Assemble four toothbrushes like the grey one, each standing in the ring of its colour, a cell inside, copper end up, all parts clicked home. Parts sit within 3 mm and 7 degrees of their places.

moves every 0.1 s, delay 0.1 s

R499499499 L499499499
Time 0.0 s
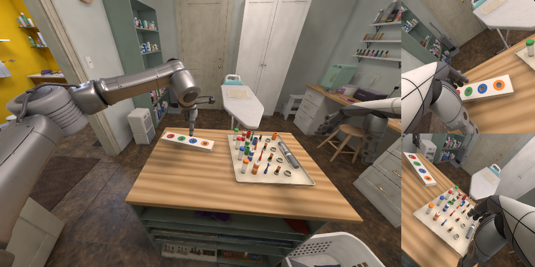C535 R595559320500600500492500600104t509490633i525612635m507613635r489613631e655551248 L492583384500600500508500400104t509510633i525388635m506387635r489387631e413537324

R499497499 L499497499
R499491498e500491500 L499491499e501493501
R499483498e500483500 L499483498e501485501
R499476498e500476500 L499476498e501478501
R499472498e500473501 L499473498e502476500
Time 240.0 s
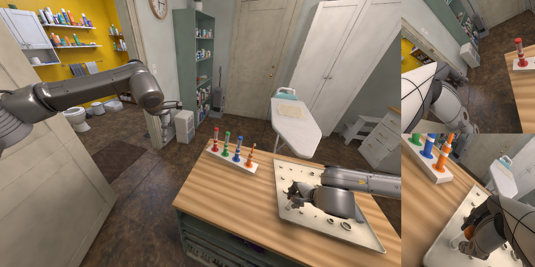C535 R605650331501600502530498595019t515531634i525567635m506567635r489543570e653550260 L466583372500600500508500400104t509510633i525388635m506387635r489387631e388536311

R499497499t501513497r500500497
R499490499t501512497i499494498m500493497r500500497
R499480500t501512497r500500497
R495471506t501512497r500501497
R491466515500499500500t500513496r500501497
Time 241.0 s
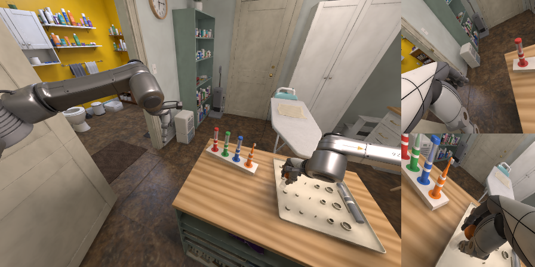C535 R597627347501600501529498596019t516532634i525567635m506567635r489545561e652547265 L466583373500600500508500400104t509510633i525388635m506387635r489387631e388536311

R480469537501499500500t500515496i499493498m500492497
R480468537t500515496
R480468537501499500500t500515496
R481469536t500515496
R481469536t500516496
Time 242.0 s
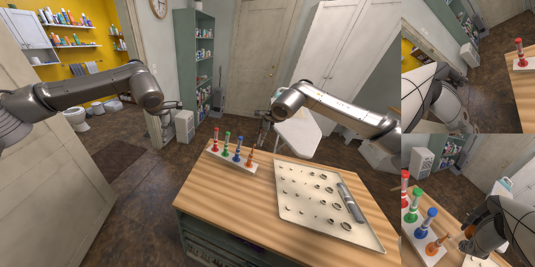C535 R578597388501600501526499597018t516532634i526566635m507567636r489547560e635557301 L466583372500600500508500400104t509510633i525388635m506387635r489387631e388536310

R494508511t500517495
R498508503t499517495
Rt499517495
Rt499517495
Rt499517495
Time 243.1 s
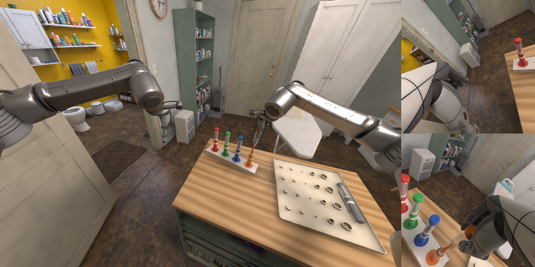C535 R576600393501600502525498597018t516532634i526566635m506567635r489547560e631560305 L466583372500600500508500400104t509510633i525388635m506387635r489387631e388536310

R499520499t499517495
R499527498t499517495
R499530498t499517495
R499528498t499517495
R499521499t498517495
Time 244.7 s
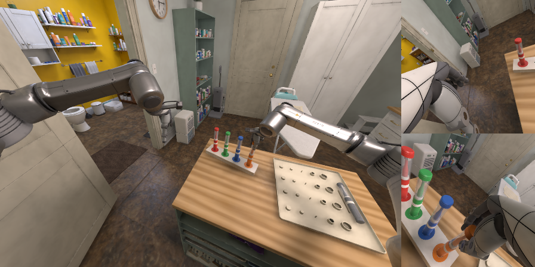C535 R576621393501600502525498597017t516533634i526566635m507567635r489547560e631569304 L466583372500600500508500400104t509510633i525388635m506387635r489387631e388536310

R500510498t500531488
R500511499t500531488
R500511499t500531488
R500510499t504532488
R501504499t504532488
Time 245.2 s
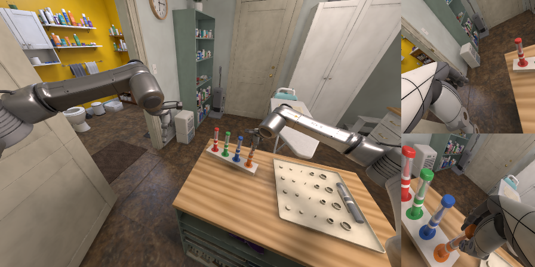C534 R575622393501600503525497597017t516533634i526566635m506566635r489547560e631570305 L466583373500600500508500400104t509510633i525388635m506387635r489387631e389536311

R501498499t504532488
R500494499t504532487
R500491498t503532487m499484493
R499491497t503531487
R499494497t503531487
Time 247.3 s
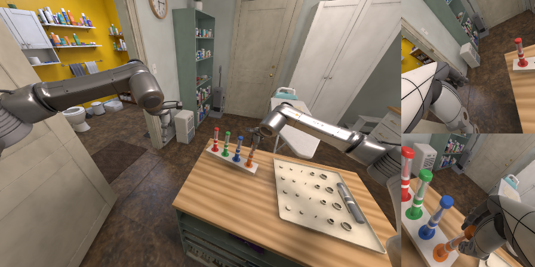C535 R575620392501600502525498597023t515530634i526569635m507569636r489547560e631568304 L466583372500600500508500400104t509510633i525388635m506387635r489387631e388536310

R499494498t499491500i500510500m500511499r500499505
R499486498i500509500r500499506
R499476499m500505500r500499506
R499466498r500499505
R496460495r500498504
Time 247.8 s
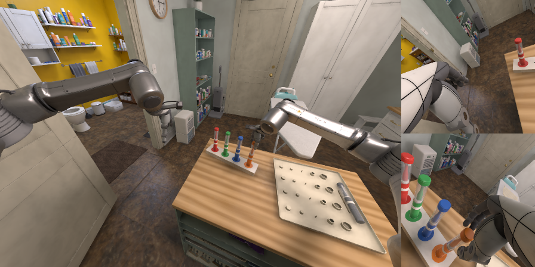C535 R575613392501600502525498597043t514521634i526580635m507581635r489545568e631564304 L466583372500600500508500400104t509510633i525388635m506387635r489387631e388536310

R491459488
R485463481r500499502
R479474472r500500501e496492504
R474485467e496499505
R474493466
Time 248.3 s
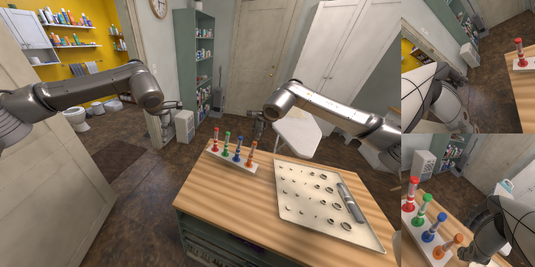C535 R568596383501600503526497597044t514521634i526580635m507581635r489543571e632557305 L466583372500600500508500400104t509510633i525388635m506387635r489387631e388536311

R476495469
R481496476
R486498482
R492499490
hold
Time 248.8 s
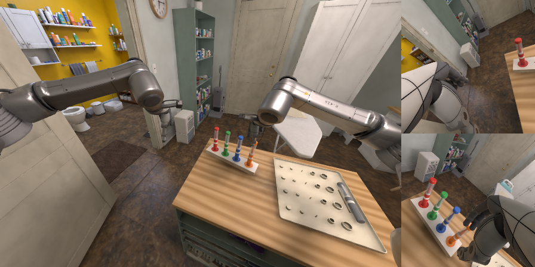C535 R559593371501600503525497597044t514521634i526580635m507581635r489544571e630556307 L466582372500600500508500400104t509510633i525388635m506387635r489387631e388536311

hold
hold
hold
hold
hold
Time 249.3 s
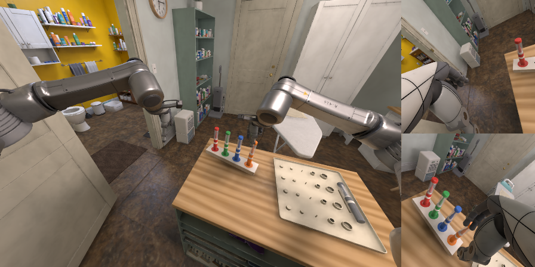C535 R559593371501600502525498597044t514521634i526580635m507581635r489544571e630556307 L466582372500600500508500400104t509510633i525388635m506387635r489387631e388536310

hold
hold
hold
hold
hold
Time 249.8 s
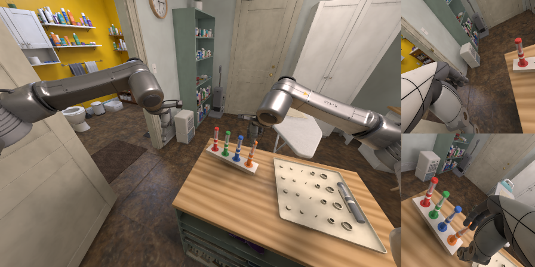C535 R559593371501600502525498597044t514521634i526580635m507581635r489544571e630556307 L466582372500600500508500400104t509510633i525388635m506387635r489387631e388536310

done
